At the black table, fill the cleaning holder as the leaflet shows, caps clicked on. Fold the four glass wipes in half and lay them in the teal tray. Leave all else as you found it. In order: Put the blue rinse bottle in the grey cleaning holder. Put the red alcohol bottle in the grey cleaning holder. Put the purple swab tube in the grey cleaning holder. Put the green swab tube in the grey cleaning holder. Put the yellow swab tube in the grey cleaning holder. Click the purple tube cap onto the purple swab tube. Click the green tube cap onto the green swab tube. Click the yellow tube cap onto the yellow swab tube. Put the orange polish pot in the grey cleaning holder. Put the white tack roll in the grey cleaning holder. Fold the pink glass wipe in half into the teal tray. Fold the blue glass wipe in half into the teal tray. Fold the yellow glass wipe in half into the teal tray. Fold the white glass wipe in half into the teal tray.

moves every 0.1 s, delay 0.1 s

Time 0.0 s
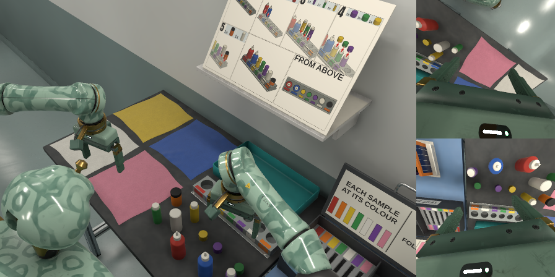C541 R520693387501600500411500546110e552653324 L430678427500600500411500546110e357631428

hold
R499500499500501500500 L499500500500501500500
R499500499500503500497 L498500500500502500500
R498500499500506500500 L495500501500505500500
R496501498500510500496 L492501503500508500500
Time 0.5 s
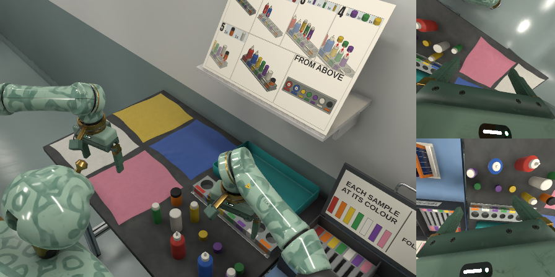C541 R520694387500600500413500549107e553653324 L429678427500600500412500548110e357631428

R495502497500513500500 L489502504500511500500
R495503497500515500500 L488502505500513500500
R494503497500516500500 L487501505500513500500
R494503497500516500495 L487502505500513500500
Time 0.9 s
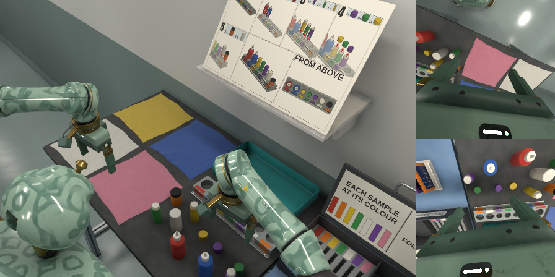C541 R517695386501600500425500566104e553654324 L425679429500600500422501562110e353634429

R494502497500516500500 L487502505500514500500
R494503496500516500497 L487502505500513500500e489505499
R494503496500517500500 L487502505500513501500e489503498
R495502497500517500500 L487501505500514501500e489503498
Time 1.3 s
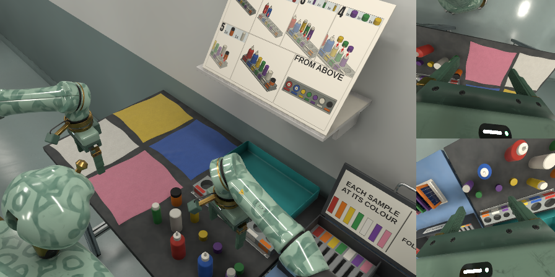C541 R515696384501600500447500585096e553656325 L418680432500600499438501579110e346638429

R495503497500516500500 L487501505500513500500e489504498
R494503497500516500495 L488502504500513500500e489506499
R494502497500516500500 L487502505500513500500e489507499
R494503497500516500497 L487502505500513500500e490505498
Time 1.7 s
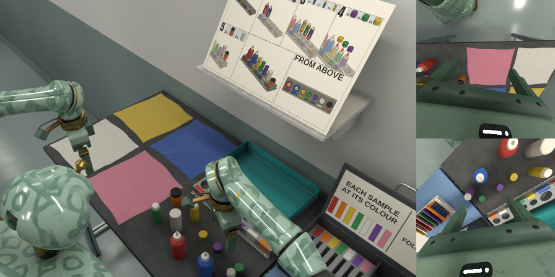C541 R512698383501600500469500595091e553658326 L413681435500600499456501590110e341641428

R494503496500516500500 L487502505500514500500e489506498
R494503497500516500500 L487502505501514500500e489505497
R494503497500517500500 L487502505501513500500e490503496
R494503497500517500495 L487502505500513500500
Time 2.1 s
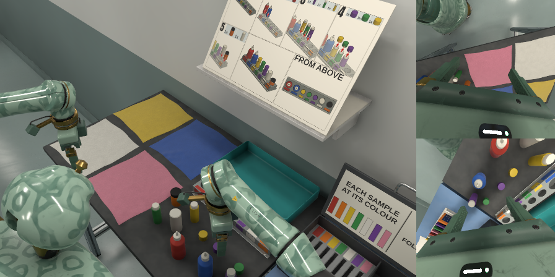C541 R510699382501600500495500600088e554660327 L407682437501600500476500597110e336643427

R495502496500516500500 L488501505500513500500
R495503496500516500497 L488502505500513500500e491505497
R494503497500516500500 L487502505500514500500e490504496
R494502497500516500500 L487501505500513500500e492505497
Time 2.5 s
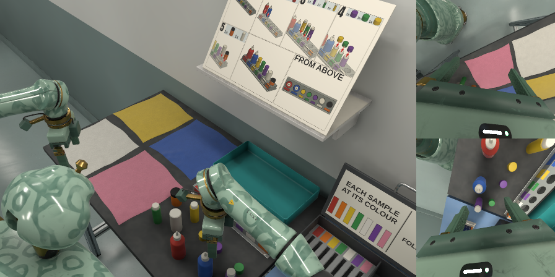C541 R507701380501600500520500598080e554661328 L401683439501600499497501600110e331646426

R494503497500516500500 L487502505500513501500e492505497
R494503497500516500495 L487502505500513501500e490505496
R495502497501516500500 L488502505500513500500e491505496
R494503496500516500497 L487502505501514500500e491507497
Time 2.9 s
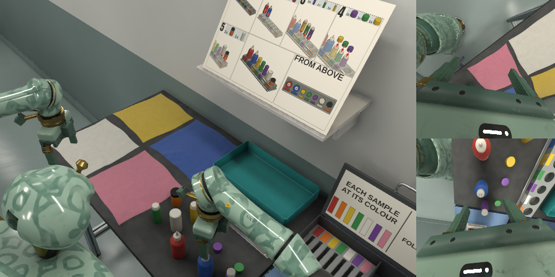C541 R505702379501600501544499590075e554663329 L396684442500600499517501598110e327648424

R494503497500516500500 L487502505501514500500e491506496
R494502497500516500500 L488502505500513500500e491506496
R495503497500516500500 L488502505500512500500e492505496
R496503498500514500500 L490501504500511500500
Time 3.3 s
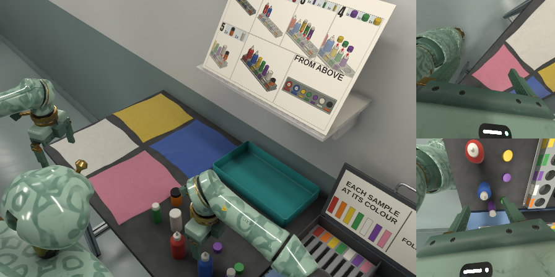C541 R503704378501600500565499576072e554665330 L390685444500600500537500593110e324651422

R496502498500510500500 L492500503500508500500
R497501498500506500497 L495501502500505500500
R499500499500503500500 L497500501500503500500
hold
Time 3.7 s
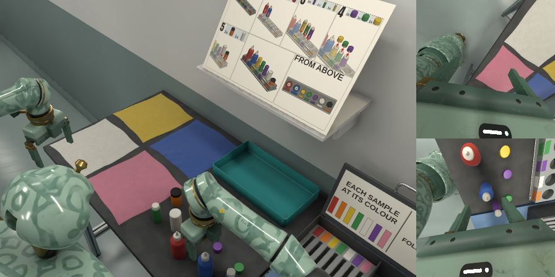C541 R501704378501600500573499568069e554666331 L388686445501600499546500589110e322653422

hold
L500500499
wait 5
L500499499
hold
hold
hold
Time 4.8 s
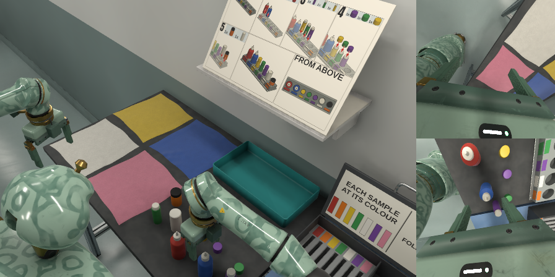C541 R502704378501600500573499568069e554666331 L388685445501600499546500589110e322653421

R500503499
R500509499500500500497
R500517500
R500524500500500500496
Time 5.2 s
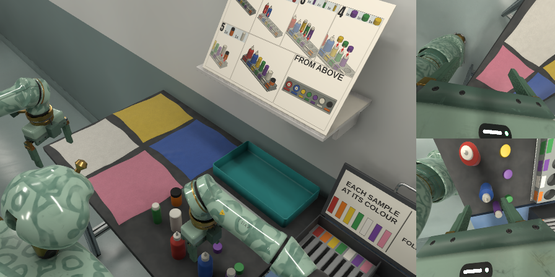C541 R502708378501600500573499568066e554668331 L388685445501600499546500589110e322653421

R500531501
R500534501501500500497
R500532500
R500527500
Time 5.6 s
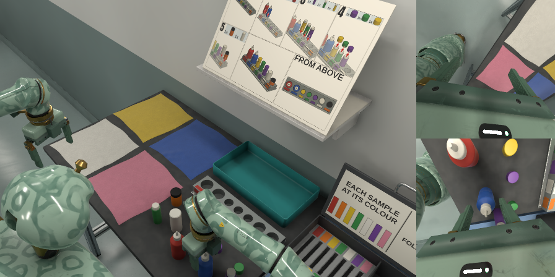C541 R502723378501600500573499569059e554676330 L388685445501600499546500589110e322653421

R500519500 L499499499
R500511500
R499504500
hold
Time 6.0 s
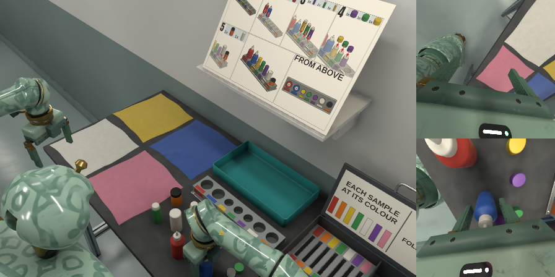C541 R502729378501600501573499569059e554679329 L387685445501600499546500589110e322653421

hold
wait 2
R500500499500500500495
hold
R500499500500500500495
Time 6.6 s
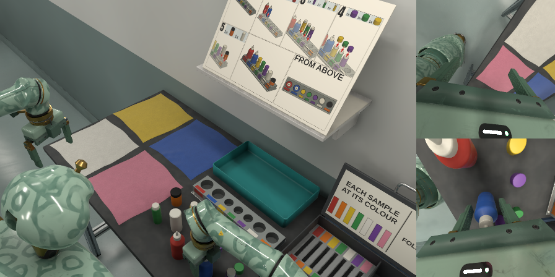C541 R502729378501600501573499569054e554679329 L387685445501600499546500589110e322653421

R500499500
R500499500500500500495
hold
R500500499500500500495
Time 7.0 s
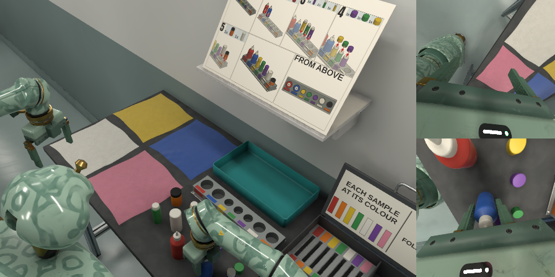C541 R502729378501600501573499569044e554679329 L387685445501600499546500589110e322653421

hold
R500500499500501500495
hold
hold
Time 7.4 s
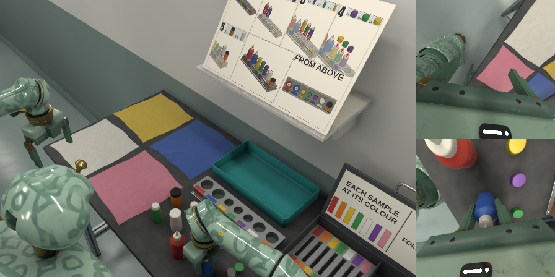C541 R502729378501600501573499568041e554679329 L387685445501600499546500589110e322653421

hold
R500495499
R500489499
R499478500
R499469501
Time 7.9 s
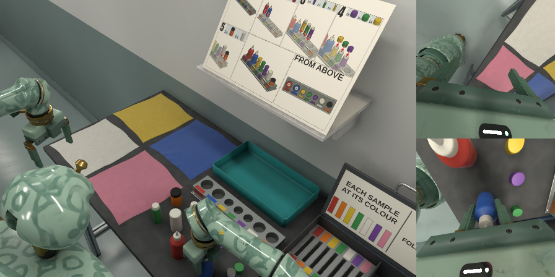C541 R502725378501600501573499568041e554677330 L387685445500600499546500589110e322653421

R501464508
R503465518
R505477530
R506490539500499500500
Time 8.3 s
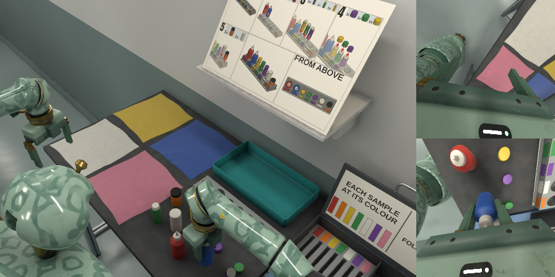C541 R503711384501600500573499568041e552669336 L387685445500600500546500589110e322653421

R507496543
R507498545501500500500
R507499545
R507499545
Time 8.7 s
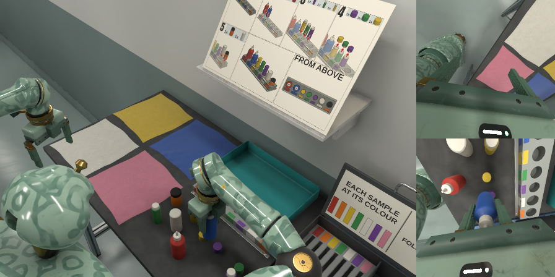C541 R505709403500600500573500568041e547666348 L387685445500600500546500589110e322653421

R507499545
R507499544
R508499544
R508499545
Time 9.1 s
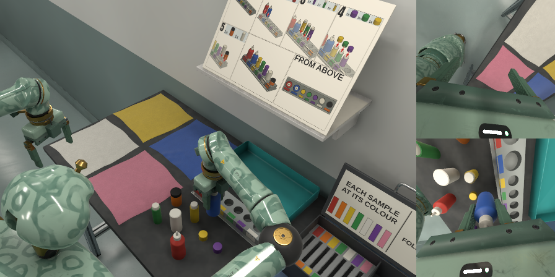C541 R508709420500600499573500568041e540664357 L387685445500600500546500589110e322653421

R507502545
R507505542
R506515532
R504523520e486518514
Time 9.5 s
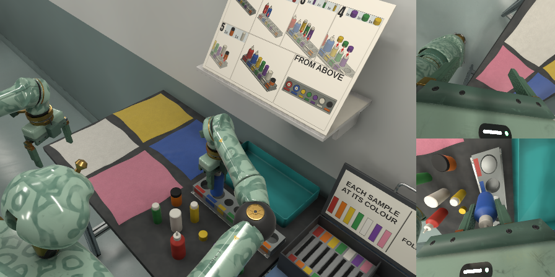C541 R511710441500600499573500568041e525664372 L387685445500600499546500589110e322653421

R502521509501500500500
R501514502
R500506500
R500502499
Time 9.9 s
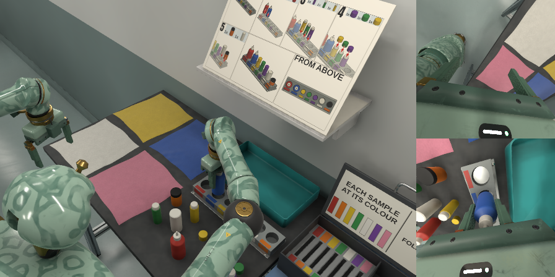C541 R512718445500600500573500568041e523669374 L388685445500600499546500589110e322653421

hold
hold
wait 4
R499498499
hold
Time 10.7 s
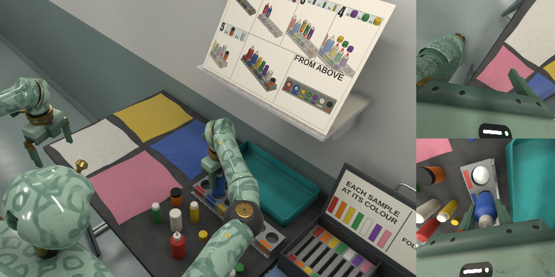C541 R512719445500600500573500568041e524669374 L387685445501600499546500589110e322653421

R500499499
hold
hold
R500500499
R500501499
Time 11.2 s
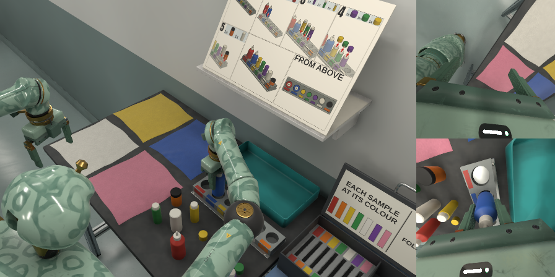C541 R512719445500600500573500568041e524669374 L387685445501600499546500589110e322653421

R500503499
R500505499
R500506499
R500506499
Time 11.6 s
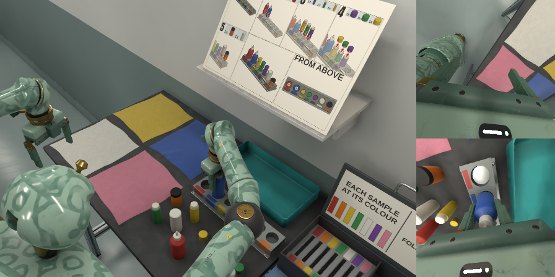C541 R512721445500600500573500568041e524671374 L387685445501600499546500589110e322653421

R500505499
R499504499
R499502500
R500501500
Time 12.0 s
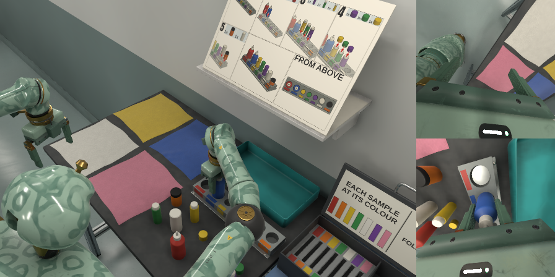C541 R512724445500600500573500568041e524672374 L387685445501600499546500589110e322653421

hold
hold
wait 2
R500500499
R500503499
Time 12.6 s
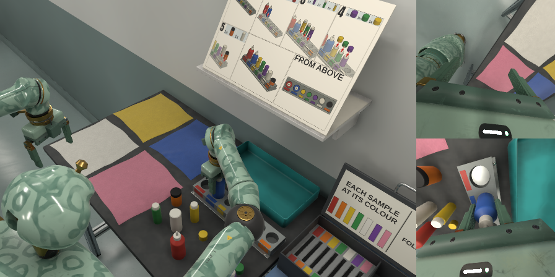C541 R512724445500600500573500568041e524672373 L387685445501600499546500589110e322653421

R500505499
R499505499
R499504500
R500503500
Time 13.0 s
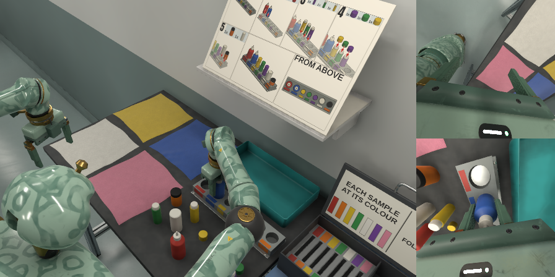C541 R512726445500600500573500568041e524674373 L387685445501600499546500589110e322653421

R500502499
hold
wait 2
R500498500
R500496500
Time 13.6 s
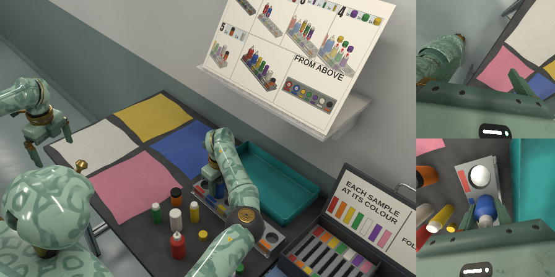C541 R512727445500600500573499568041e524674373 L387685445501600499546500589110e322653421

R499494499
R499495499
R500497499
hold
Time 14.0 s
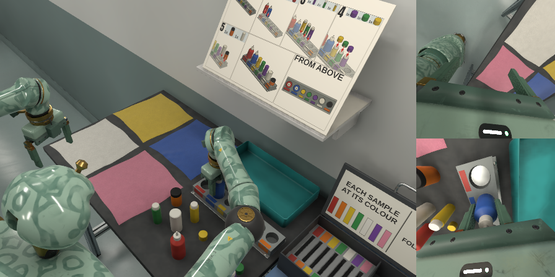C541 R512726445500600500573500568041e524673373 L387685445501600499546500589110e322653421

hold
R500497500
R500496500
R499497499
hold
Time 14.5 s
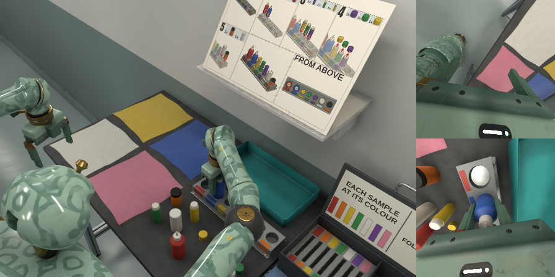C541 R512725445500600500573500568041e524673373 L387685445501600499546500589110e322653421

hold
hold
R500500500
R500502500
R500504499
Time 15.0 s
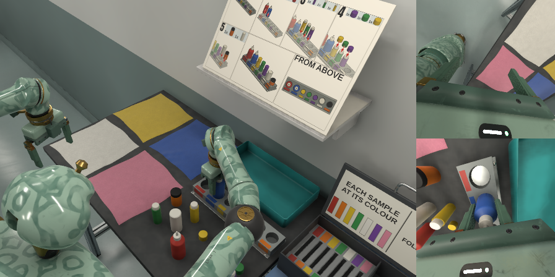C541 R512725445500600500573500568041e524673374 L387685445501600499546500589110e322653421

R500505499
R500504500
R500503500
hold
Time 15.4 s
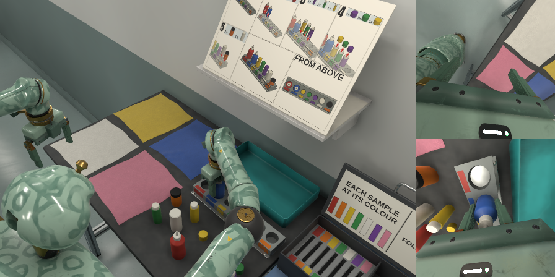C541 R512727445501600500573499568041e524674374 L387685445501600499546500589110e322653421

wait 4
R500500499
R500498499
R500497500
R500496500
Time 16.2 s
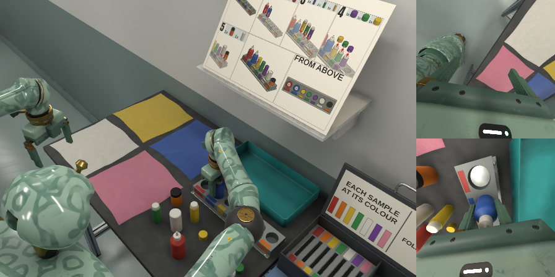C541 R512727445500600500573500568041e524674374 L387685445501600499546500589110e322653421

R499496499
hold
hold
hold
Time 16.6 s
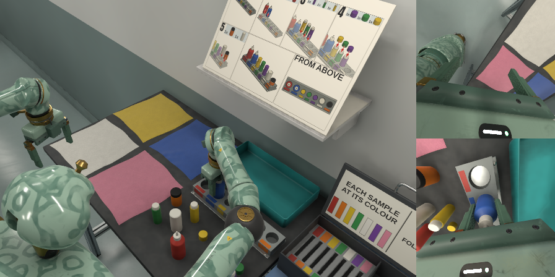C541 R512726445500600500573500568041e524673374 L387685445501600499546500589110e322653421

hold
R500500500
R500502500
R500504499
R500504499
R500505499
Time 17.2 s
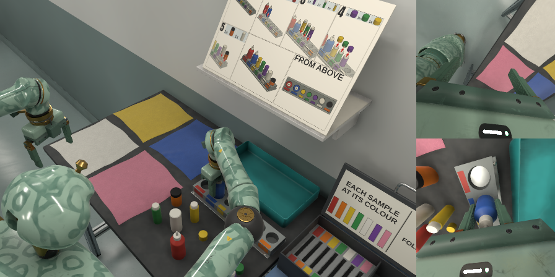C541 R512727445501600501573499568041e524674374 L387685445501600499546500589110e322653421

R500506499
hold
R500507499
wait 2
R500506499
R500505499
R500503499
R500501499
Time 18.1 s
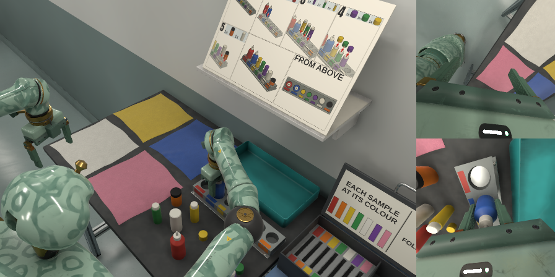C541 R512727445501600500573499568041e524674374 L387685445501600499546500589110e322653421

R500499499
R500497499
R500496499
hold
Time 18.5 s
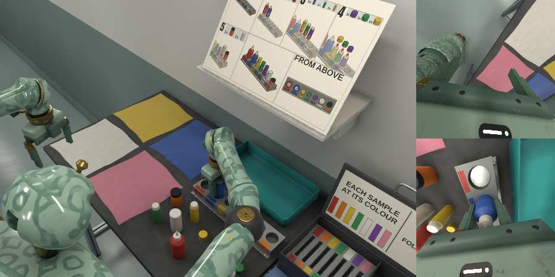C541 R512727445500600500573500568041e524674374 L387685445501600499546500589110e322653421

R500498499
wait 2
R500500500
R500501500
R499502499
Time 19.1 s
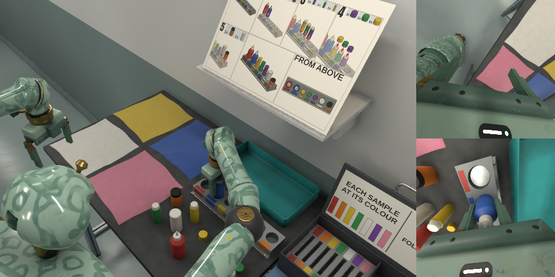C541 R512727445500600500573500568041e524674374 L387685445501600499546500589110e322653421

R499501499
R500500500
hold
hold
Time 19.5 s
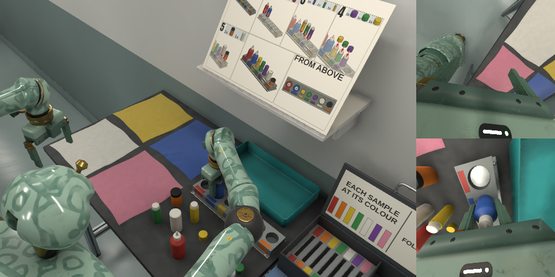C541 R512727445501600500573499568041e524674374 L387685445501600499546500589110e322653421

R500500499500500500519
hold
hold
hold
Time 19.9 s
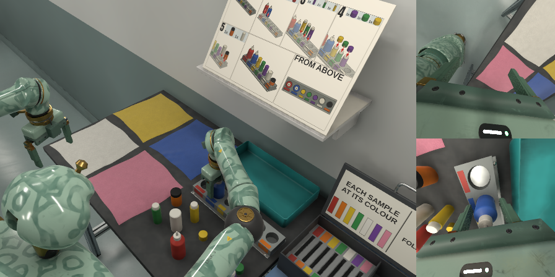C541 R512727445501600500573500568060e524674374 L387685445501600499546500589110e322653421

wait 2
R500495499
R500488499
R499478500
R499470500
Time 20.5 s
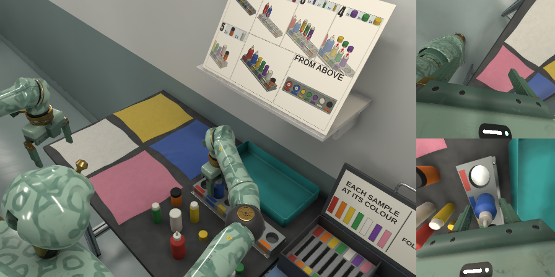C541 R512722445500600500573500568060e524671374 L387685445501600499546500589110e322653421

R499462499
R499458497
R494462490
R489470481
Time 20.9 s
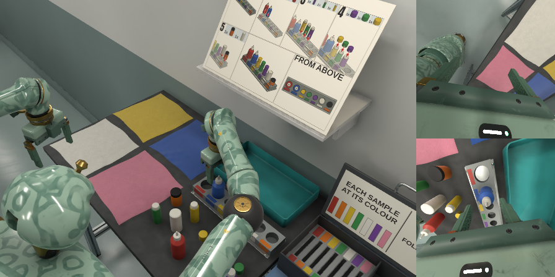C541 R511706443501600500573499568060e523661372 L387685445501600499546500589110e322653421

R484483472
R479494464e523503481
R477500461
R477501461
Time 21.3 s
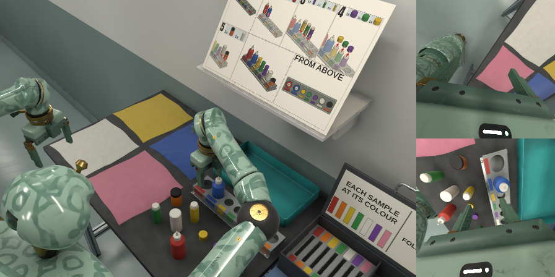C541 R504701431501600501573499568060e530659366 L387685445501600499546500589110e322653421

R477500461499500500500
R477500461
R477501461
R477501460
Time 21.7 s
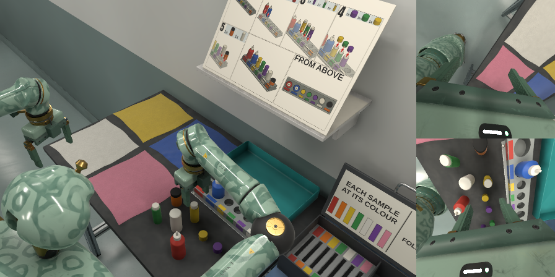C541 R493701412501600501573498568060e539661358 L387685445501600499546500589110e322653421

R476501460
R477503462e504510497
R482514469
R487527478
